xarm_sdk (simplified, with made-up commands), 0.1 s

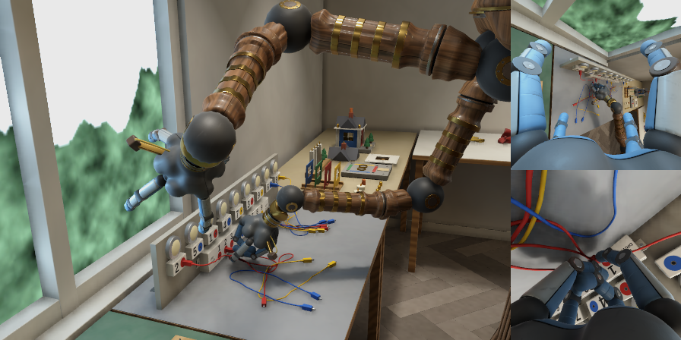R 788 13 41, 65 1 -76, 76 1 65, 0, tips 0 18 151, 13 0 178, 0 -24 110, -14 0 177. L 704 455 439, 61 -61 -51, 56 -13 82, 195, tips 0 110 179, 110 0 179, 0 -110 179, -110 0 179. Base. Camera 186 1275 747, 37 -88 -29, -93 -38 -3
right.set_servo_cartesian([787.8, 13.2, 40.6, 139.6, 0.2, 90.9])
right.set_gripper_position(0)
right.move_thumb(0.0, 17.9, 151.5)
right.move_index(13.2, 0.1, 178.1)
right.move_middle(0.0, -23.7, 109.9)
right.move_ring(-13.5, -0.2, 177.3)
left.set_servo_cartesian([703.9, 455.1, 438.7, 121.9, 15.3, 54.2])
left.set_gripper_position(850)
left.move_thumb(0.0, 109.7, 178.8)
left.move_index(109.8, 0.0, 178.8)
left.move_middle(0.0, -109.8, 178.8)
left.move_ring(-109.8, 0.0, 178.8)
base.move(0.0, 0.0, 0.0)

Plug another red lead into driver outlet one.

right.set_servo_cartesian([799.4, 12.4, 40.7, 139.0, 0.1, 92.1])
right.move_thumb(0.0, 22.6, 147.0)
right.move_index(-5.4, 0.2, 166.3)
right.move_middle(0.0, -26.2, 113.7)
right.move_ring(4.5, -0.1, 165.6)
left.set_servo_cartesian([703.8, 455.0, 438.8, 121.9, 15.3, 54.2])
base.move(0.1, 0.0, 0.0)
